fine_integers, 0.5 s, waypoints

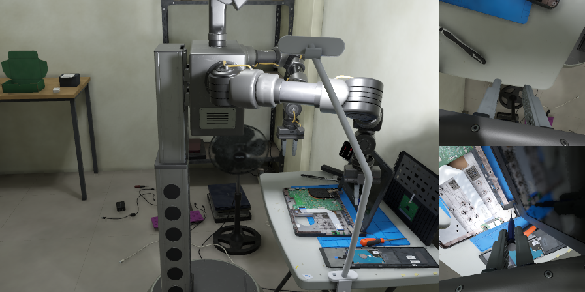R 520 -251 129, 4 -7 -100, 97 -24 6, 11. L 372 215 115, 0 0 -100, -100 -5 0, 33. Base. Camera 0 -1473 803, 4 93 -36, 100 -4 1
52021,-25129,12933,24183,18819,-142,1109,37237,21546,11529,22741,-21661,-30,3310,0,0,0

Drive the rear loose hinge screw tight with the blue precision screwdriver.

52411,-25069,12985,11926,28146,-259,25,37250,21553,11505,22741,-21661,-30,3310,0,0,2
